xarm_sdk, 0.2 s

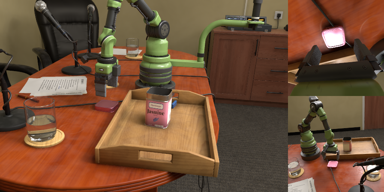R 214 -162 824, -6 -3 -100, -98 17 5, 94. Camera 1222 101 1171, -93 -11 -34, -13 99 3
arm.set_servo_cartesian([213.6, -161.8, 823.7, 177.0, -2.3, -99.7])
arm.set_gripper_position(850)

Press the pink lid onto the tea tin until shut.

arm.set_servo_cartesian([214.3, -161.9, 820.7, 177.1, -2.2, -99.6])
